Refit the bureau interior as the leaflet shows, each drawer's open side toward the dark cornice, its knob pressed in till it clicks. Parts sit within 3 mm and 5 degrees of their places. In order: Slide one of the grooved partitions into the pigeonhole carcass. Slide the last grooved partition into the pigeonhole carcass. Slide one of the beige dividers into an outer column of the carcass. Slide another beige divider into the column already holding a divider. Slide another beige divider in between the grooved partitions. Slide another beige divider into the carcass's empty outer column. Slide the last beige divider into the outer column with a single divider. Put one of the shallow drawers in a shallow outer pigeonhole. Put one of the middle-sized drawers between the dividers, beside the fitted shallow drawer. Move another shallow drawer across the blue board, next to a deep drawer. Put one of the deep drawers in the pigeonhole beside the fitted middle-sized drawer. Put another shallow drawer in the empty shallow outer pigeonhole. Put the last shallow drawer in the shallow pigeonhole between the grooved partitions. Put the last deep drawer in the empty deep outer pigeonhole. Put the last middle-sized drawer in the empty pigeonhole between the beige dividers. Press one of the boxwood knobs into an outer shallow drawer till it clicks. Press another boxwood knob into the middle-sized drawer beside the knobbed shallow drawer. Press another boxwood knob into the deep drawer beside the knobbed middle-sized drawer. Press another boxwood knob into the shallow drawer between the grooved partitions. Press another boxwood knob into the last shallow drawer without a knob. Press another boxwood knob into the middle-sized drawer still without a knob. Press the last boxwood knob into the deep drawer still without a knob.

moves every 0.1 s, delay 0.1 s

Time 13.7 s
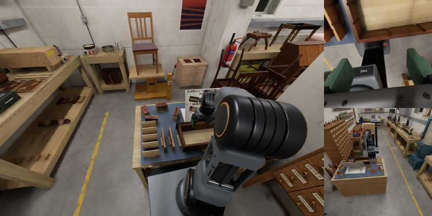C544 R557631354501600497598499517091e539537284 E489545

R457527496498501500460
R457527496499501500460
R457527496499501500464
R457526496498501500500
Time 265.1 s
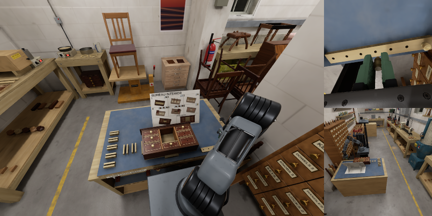C544 R606674356501600500598499518015e571559314 E489544

R447489508
R447489508
R447489509
R447490509
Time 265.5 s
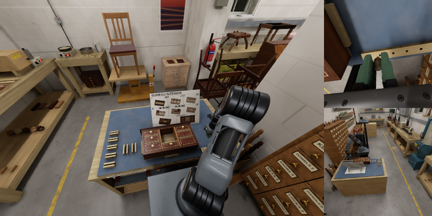C544 R583669359501600500598499518015e558552313 E489544

R447490508
R447490508
R449493508
R453498508
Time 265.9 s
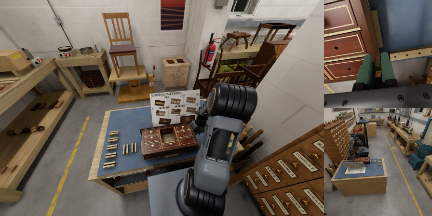C544 R560665363501600500598499518015e546548312 E489544

R464506506
R476512504
R488510503
hold
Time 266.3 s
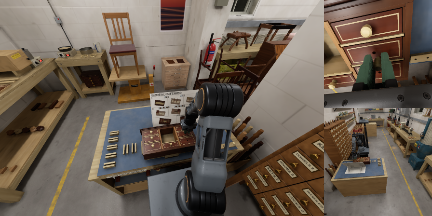C544 R544666365500600500598500518015e539549314 E489544

R500500500500500500500
hold
R500501500
R500504500
R500506500
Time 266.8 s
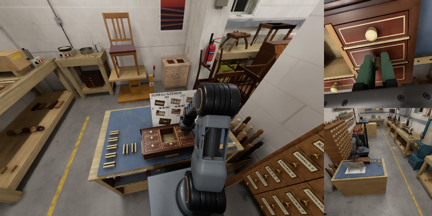C544 R543668366500600500598500518015e539549315 E489544

R500507500
R500508500
R500508500
R500506500
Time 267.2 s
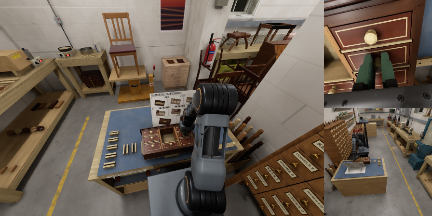C544 R543671366500600500598500518015e539551317 E489544

R500505500
hold
R500500500
R500496500
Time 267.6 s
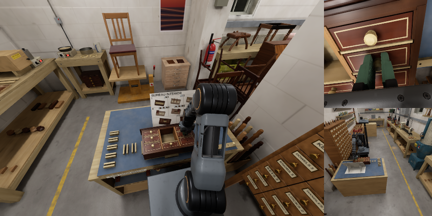C544 R543671366500600500598500518015e539551318 E489544

R500495500
hold
hold
hold
R500502500
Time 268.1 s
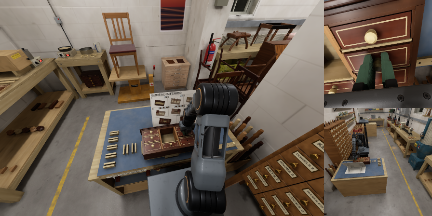C544 R543670366500600500598500518015e539550316 E489544

R500504500500500500514
R500503500500500500512
hold
hold
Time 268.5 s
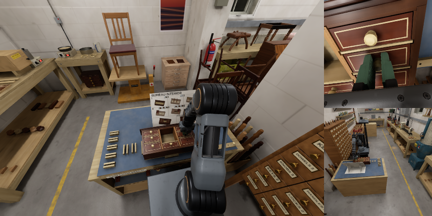C544 R543671366500600500598500518015e539551317 E489544

hold
hold
R501498500
R503487500
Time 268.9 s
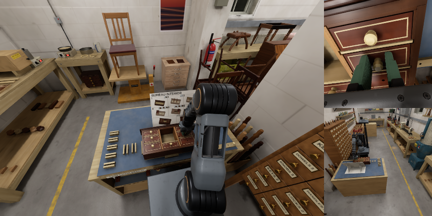C544 R543671366500600500598500518027e539551317 E489544

R509476499
R526480496
R543491494500500500503
R551501493
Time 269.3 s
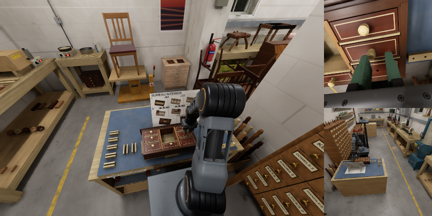C544 R548664365500600500598500518027e541547312 E489544

R552506493
R552509493
R552510493
R552510493
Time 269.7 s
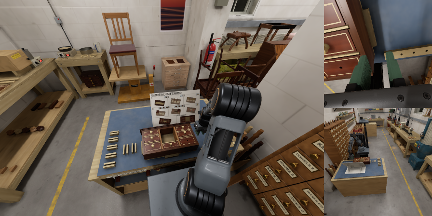C544 R571665362500600500598500518030e551549312 E489544

R552509493
R552509493
R552510493
R552510493
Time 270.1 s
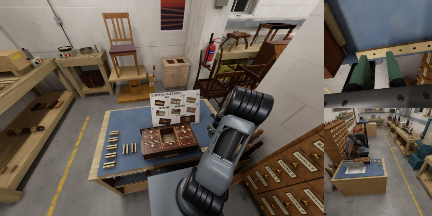C544 R596670358500600500598500518030e566555313 E489544

R553509493
R553509493
R551511494
R549514494
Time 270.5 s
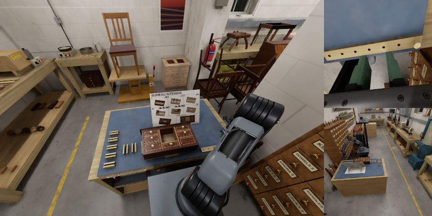C544 R616673355500600500598500518030e576561313 E489544

R545516494
R533519496
R521520498
R509514499
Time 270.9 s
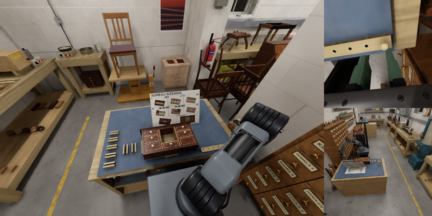C544 R635680353500600500598500518030e586571313 E489544

hold
R500500500
hold
R500501501
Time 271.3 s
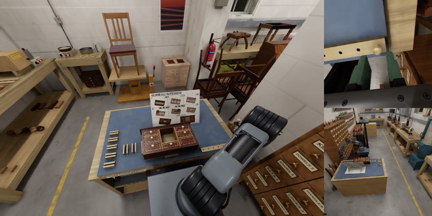C544 R637683352500600500598500518030e589575314 E489544

R499509504
R499517507
R500519505
R500515502
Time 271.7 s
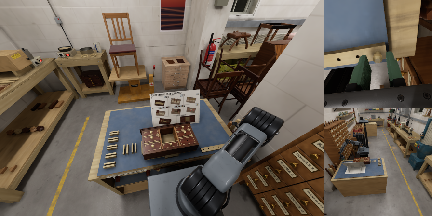C544 R637688354501600500598500518030e589577315 E489544

R499508500
hold
hold
R500500500500500500470
hold
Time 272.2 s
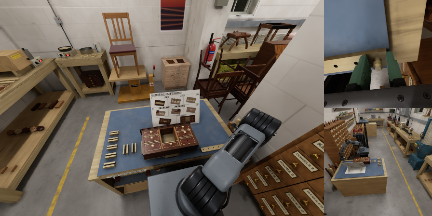C544 R637691354501600500598499518030e590580316 E489544

hold
hold
hold
hold
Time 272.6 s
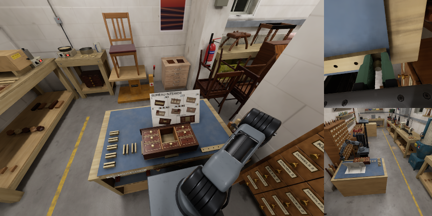C544 R637691354500600500598500518015e590580316 E489544

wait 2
R496487500
R490474500
R474471499
R460477499
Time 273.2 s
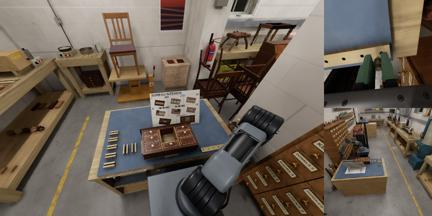C544 R634684354501600500598499518015e588576315 E489544

R453483498
R451486498
R450488498
R449488498
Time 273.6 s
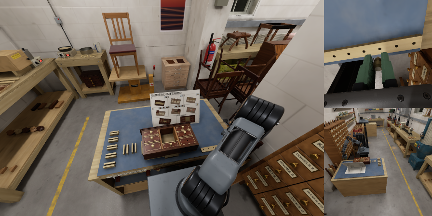C544 R613677354501600500598499518015e577563314 E489544

R449489498
R450489498
R450489498
R450489498
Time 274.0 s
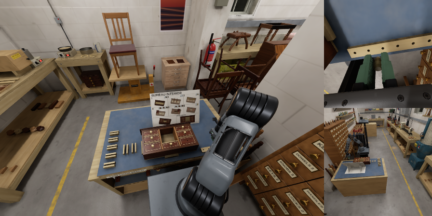C544 R591672353501600500598499518015e564553312 E489544

R450489498
R450489498
R450489498
R451489498
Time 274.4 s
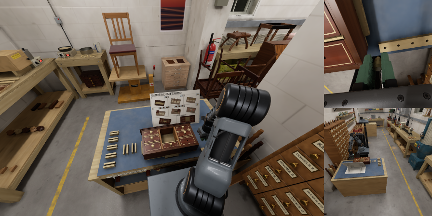C544 R569667352501600500598499518015e552547308 E489544

R452493498
R456498499
R467505500
R479511499
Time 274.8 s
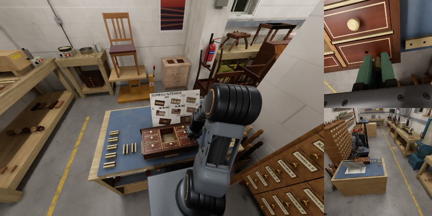C544 R550664351501600500598499518015e542544305 E489544

R489510500
hold
hold
hold
R501503500
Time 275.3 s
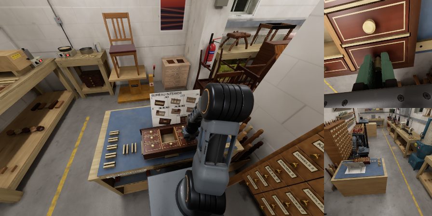C544 R545667351500600500598500518015e540545307 E489544

R501507500
R500508500
R500507500
R500507500
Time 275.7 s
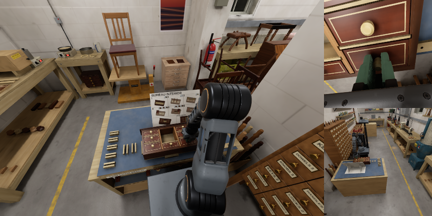C544 R546670351500600500598500518015e541546310 E489544

R500507500
hold
hold
R500500500
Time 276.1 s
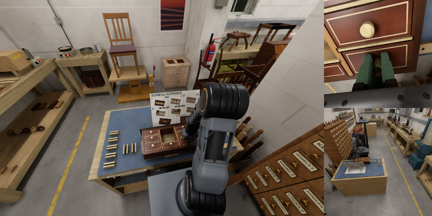C544 R546671351500600500598500518015e541547311 E489544

R500495500
hold
R500497500
hold
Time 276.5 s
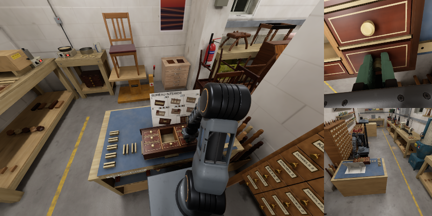C544 R546670351500600500598500518015e541546309 E489544

hold
R500502500
R500504500500500500514
R500503500500500500512
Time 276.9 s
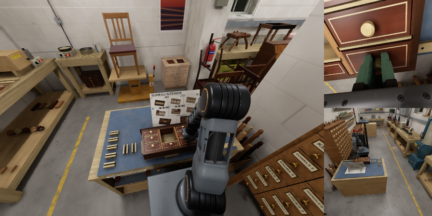C544 R546670351500600500598500518015e541546310 E489544

hold
hold
hold
hold
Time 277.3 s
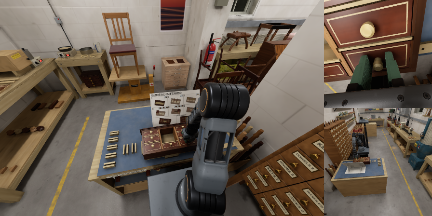C544 R546671351500600500598500518027e541546310 E489544

R500498500
R500489500
R500478499500500500540
R501468495500500500540
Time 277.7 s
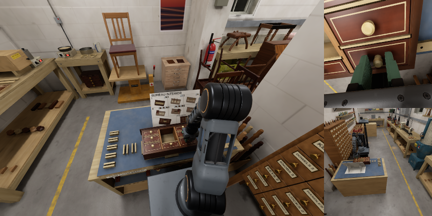C544 R546668351500600500598500518027e540545308 E489544

R502463492500500500540
R502460489499500500540
R502459487499500500540
R503458486500500500540
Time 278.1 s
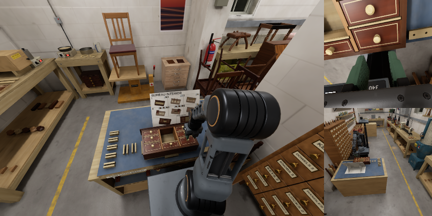C544 R546651347500600500598500518042e539539293 E489544

R503460486500500500540
R502467489499500500539
R501477493
R501489497
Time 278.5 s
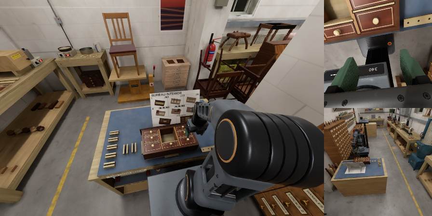C544 R547634342500600500598500518082e536536272 E489544

R501497499
hold
R500500500
hold
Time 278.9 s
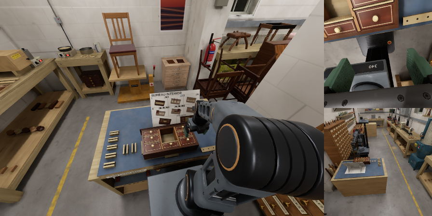C544 R548633341500600499598500518094e536536272 E489544

hold
hold
hold
hold
